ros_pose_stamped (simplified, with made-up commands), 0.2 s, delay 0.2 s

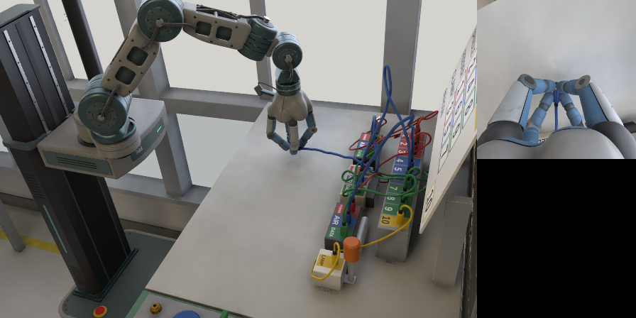R 589 85 901, 0 0 -100, 90 43 0, 15, tips 0 -15 155, 12 0 155, 0 19 157, -20 0 158. Base. Camera 938 -900 1634, -37 72 -59, 92 38 -12
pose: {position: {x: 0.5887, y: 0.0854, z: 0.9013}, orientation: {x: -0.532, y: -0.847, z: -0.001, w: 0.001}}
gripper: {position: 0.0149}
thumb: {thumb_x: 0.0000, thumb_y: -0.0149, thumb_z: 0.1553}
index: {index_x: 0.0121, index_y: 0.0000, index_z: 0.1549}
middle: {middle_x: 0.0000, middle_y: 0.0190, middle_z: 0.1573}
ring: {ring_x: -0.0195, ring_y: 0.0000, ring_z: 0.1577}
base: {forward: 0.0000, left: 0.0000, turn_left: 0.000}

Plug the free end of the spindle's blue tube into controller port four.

pose: {position: {x: 0.5802, y: 0.1331, z: 0.9197}, orientation: {x: -0.609, y: -0.794, z: 0.000, w: 0.000}}
gripper: {position: 0.0004}
thumb: {thumb_x: 0.0000, thumb_y: -0.0148, thumb_z: 0.1560}
index: {index_x: 0.0106, index_y: 0.0000, index_z: 0.1548}
middle: {middle_x: 0.0000, middle_y: 0.0126, middle_z: 0.1546}
ring: {ring_x: -0.0116, ring_y: 0.0000, ring_z: 0.1546}
